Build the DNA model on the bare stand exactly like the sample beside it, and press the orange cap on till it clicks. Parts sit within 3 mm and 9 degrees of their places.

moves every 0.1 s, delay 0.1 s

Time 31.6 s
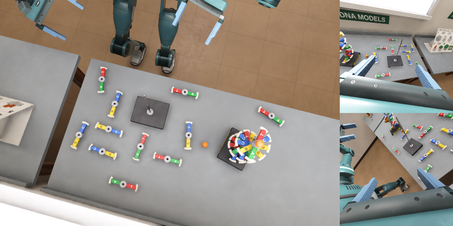C578 R423693367572565477441540430110e350709424 L520681352453553429416499555110e598704405

hold
B501501500
B502504502
B504508504
B505512506
B507515507
B509519509
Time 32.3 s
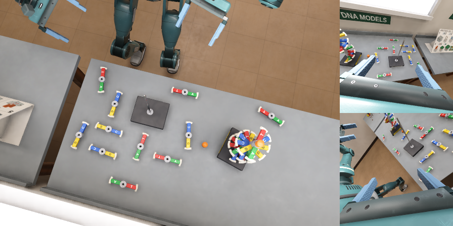C578 R426693364573565477442540429110e353709420 L523681350454553429416499554110e601704404

B511523511
B513526512
B514528513
B515531514
B516533516
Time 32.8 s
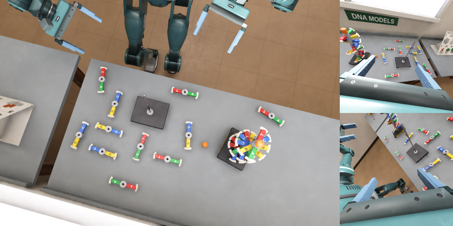C578 R443694352573565481445540427110e369709403 L540681342458553427413499550110e617704399

B517535517
B517537517
B518538518
B518538518
B519539518
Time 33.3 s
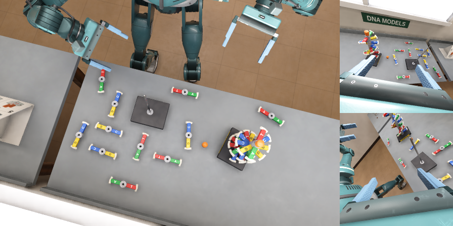C578 R467693336575565486450540423110e390709382 L565681333462553424410499544110e638704395

B519539518
B518539519
B517538518
B517537517
B517535516
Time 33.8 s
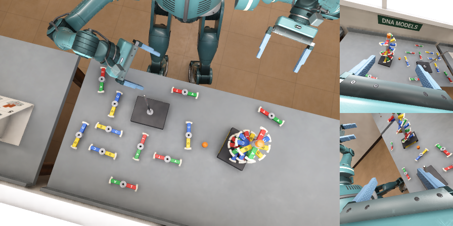C578 R493693322575565491456540420110e413709362 L591681325468553422407499538110e660704392

B516533516
B515531515
B514528513
B512525512
B511522511
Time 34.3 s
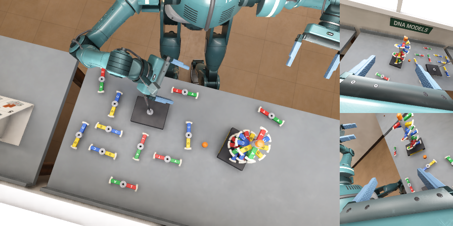C578 R515693311576565495460540418110e432709347 L613681319472553420405499533110e677704390

B509519509
B507515507
B506511505
B504508504
hold
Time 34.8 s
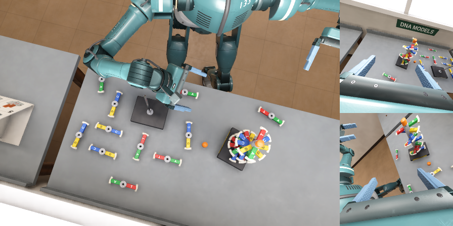C578 R526693306576565497462540416110e442709340 L624681317474553419405499530110e685704390

hold
hold
hold
hold
hold
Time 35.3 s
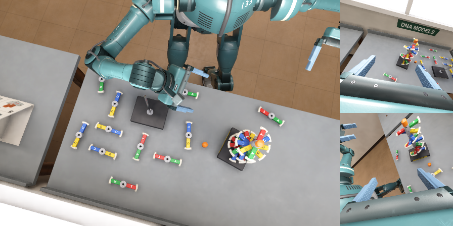C578 R527693306576565497463540416110e442709340 L625681317474553419405499530110e685704390

hold
R484498495499505500460
R468497490497510501460
R459496488497513501460
R458496487497514501460
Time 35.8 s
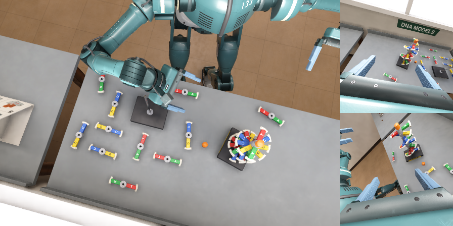C578 R516692303574565486452537420089e435708347 L625681317474553419405499530110e685704390

R456496486497514502460
R455497487497514502460
R455499487497514502462
R455500488497514503500
R455503488497514503500
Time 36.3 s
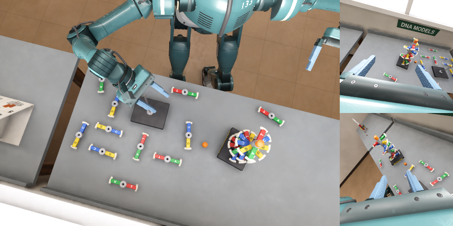C578 R492691296565567464432531434044e425704362 L625681317474553419405499530110e685704390

R455506489497514503500
R456511490497514503500
R457514492497514503500
R458519493498514503500
R459523494498515503500
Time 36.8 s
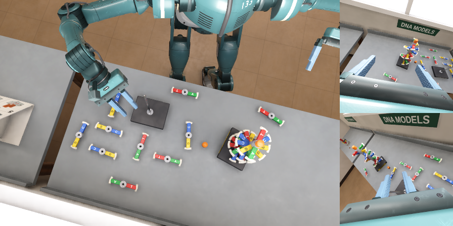C578 R470696292551567447417524450033e419700377 L625681317474553419405499530110e685704390

R462526496498514503500
R464528497498514503500e500459538
R465530497498515503500e503468529
R466532498498515503500
R467534500499514504500
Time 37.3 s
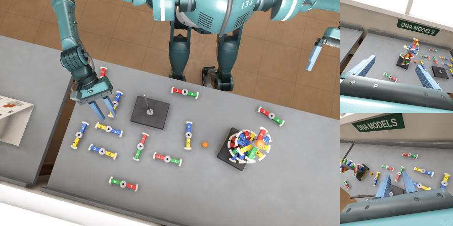C578 R450711290531568433405518474033e417682398 L625681317474553419405499530110e685704390

R469535500499514504500
R471535500499514504500
R471536501499514504500
R471536502499514504500
R471537502500515504500
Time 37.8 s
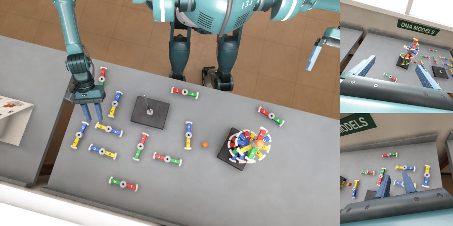C578 R432732291506568427400510501033e419673402 L625681317474553419405499530110e685704390

R471536502500515504500
R471536501500515504500
R471536501500515504500
R471536502500514504500
R474534502500513503500
